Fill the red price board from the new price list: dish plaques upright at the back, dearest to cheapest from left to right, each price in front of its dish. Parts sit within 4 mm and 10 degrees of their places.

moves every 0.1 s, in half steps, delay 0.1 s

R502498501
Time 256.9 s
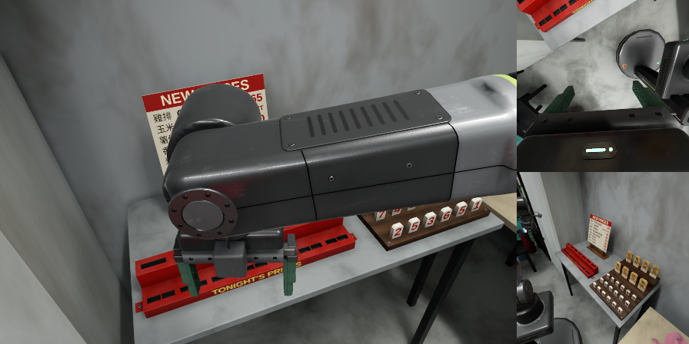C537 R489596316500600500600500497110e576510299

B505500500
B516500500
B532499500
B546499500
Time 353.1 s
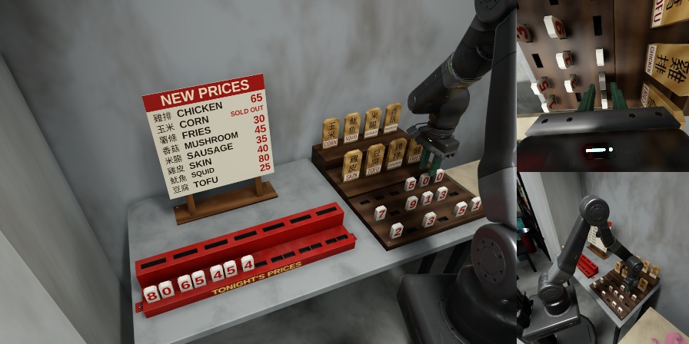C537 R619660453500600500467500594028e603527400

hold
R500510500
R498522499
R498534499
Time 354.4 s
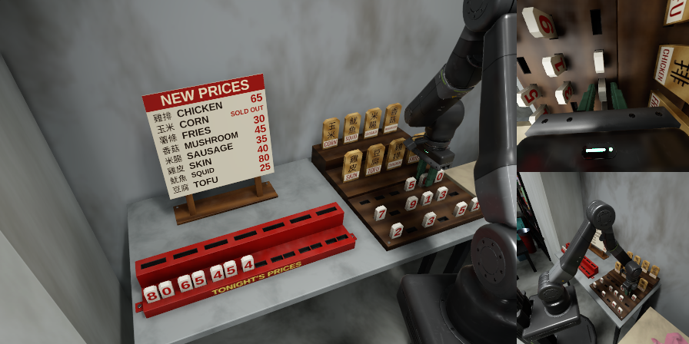C537 R619670453500600500467500594027e602532407

hold
hold
hold
R499494497
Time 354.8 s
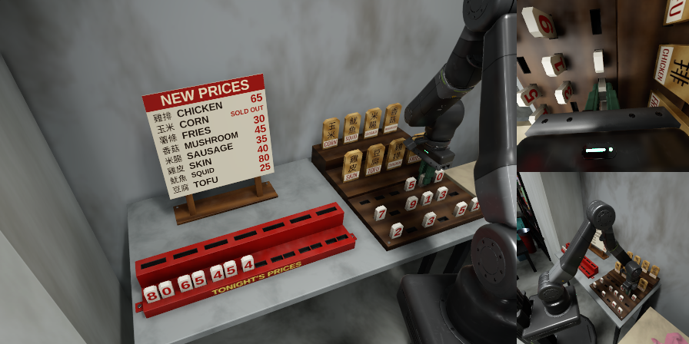C537 R619670453500600500467500594011e603532407

R499486497
R499466497
R498442496
R490424493
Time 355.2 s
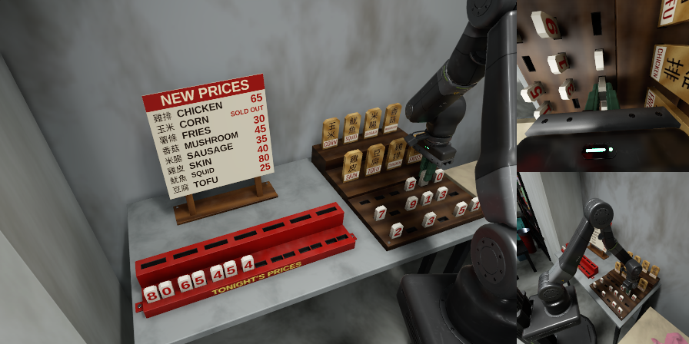C537 R619663453500600500467500594011e602528402

R478416486
R464426479
R447450471
R430474462
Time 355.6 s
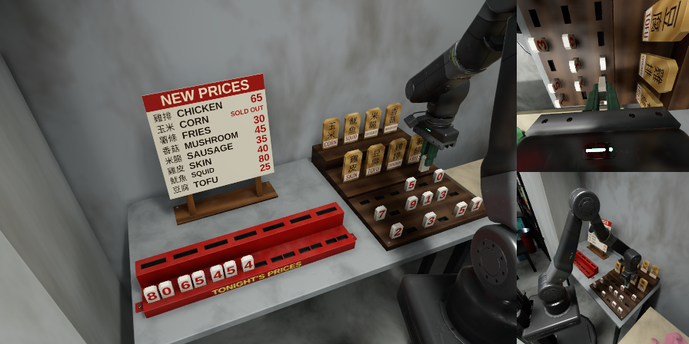C537 R610647448500600500467500594011e599520389

R416490453
R410496447
R406500446
R404500445
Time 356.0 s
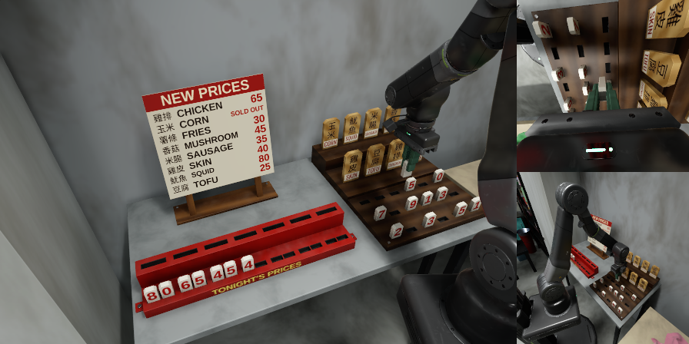C537 R590647437501600500467500594011e591516380

R404500445
R404498445
R404498445
R403498447
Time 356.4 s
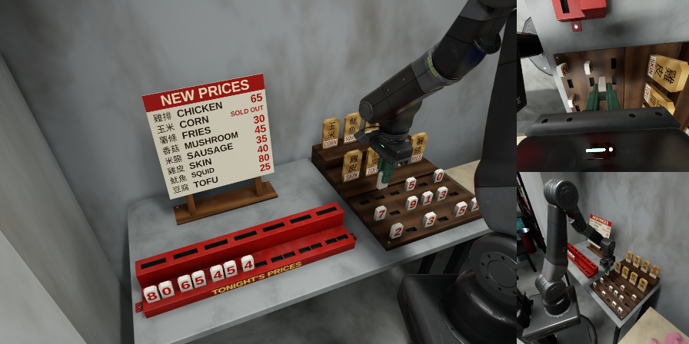C537 R570647426501600500467500594011e583514372

R403500447
R403500447
R403500447
R403498447
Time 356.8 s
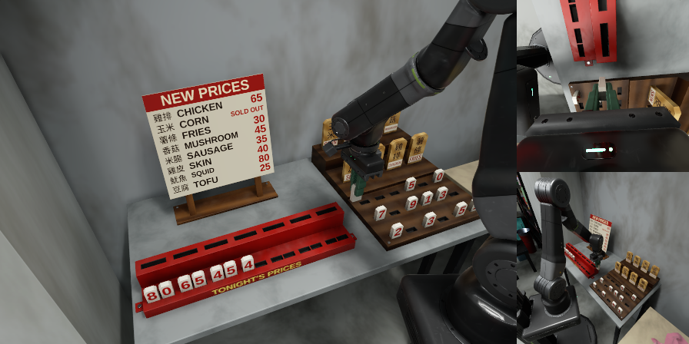C537 R549647414501600500467500594011e576514366

R403498447
R403500447
R405500448
R405500448
